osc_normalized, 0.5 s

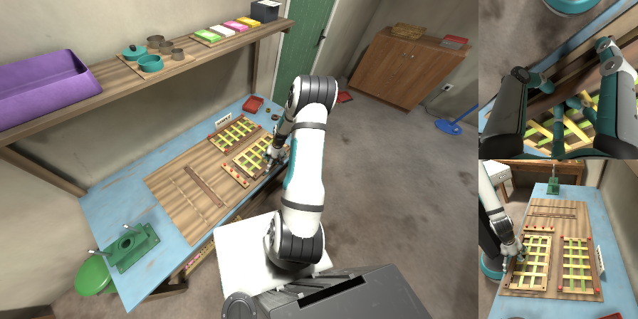R 525 -191 34, -1 1 -100, 88 47 0, 27, tips 0 -23 132, 89 -29 145, 12 17 132, -12 17 132, -89 -29 145. Base. Camera 13 166 881, 56 -16 -81, -27 -96 0

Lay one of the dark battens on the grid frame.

[0.000, 0.000, 0.000, 0.000, 0.000, 0.000, 0.53, 0.000, -0.026, 0.002, 0.012, -0.007, -0.006, 0.016, 0.020, 0.001, -0.021, 0.021, 0.001, -0.012, -0.002, -0.008, 0.000, 0.000, 0.000]
